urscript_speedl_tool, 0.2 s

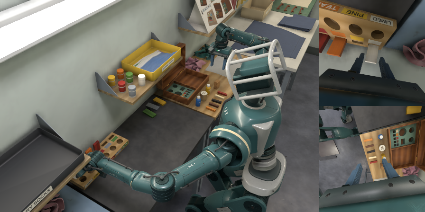R 325 876 1383, 0 100 1, -85 0 53, 58. L -373 1073 834, -59 72 37, -53 0 -85, 44. Base. Camera 1958, 0 65 76, 100 0 0

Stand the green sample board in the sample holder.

speedl(in_tool([0.000, 0.000, 0.000, 0.00, 0.00, 0.00]), a=5) # right
rq_move(120) # right
speedl(in_tool([0.028, -0.011, -0.129, -0.03, -0.03, 0.51]), a=5) # left
rq_move(153) # left
set_base([0.000, 0.000, 0.00])
